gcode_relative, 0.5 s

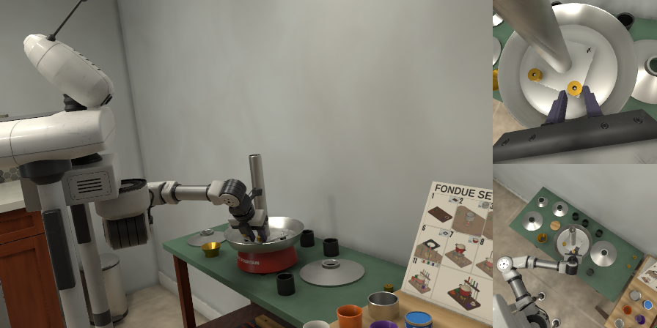R 617 253 121, 34 45 -83, 79 -61 0, 30. Base. Camera 344 -1228 652, 17 97 -19, 97 -19 -11

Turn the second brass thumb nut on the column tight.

G91 G1 X17.0 Y22.0 Z-0.3 A0.0 B0.0 C0.0 S30.0
